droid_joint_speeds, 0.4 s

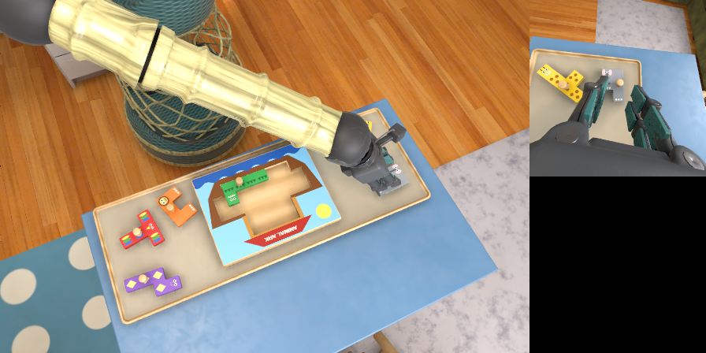R joints 128 24 39 88 -30 -33 -33, 904 -50 931, 30 48 -83, 84 -54 0, 40. Torso joints 482. Camera 960 -483 1694, -26 29 -92, 68 73 4

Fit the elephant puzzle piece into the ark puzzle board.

[-0.25, -0.08, 0.22, -0.34, 0.12, -0.29, -0.48, 0.65, -0.002]
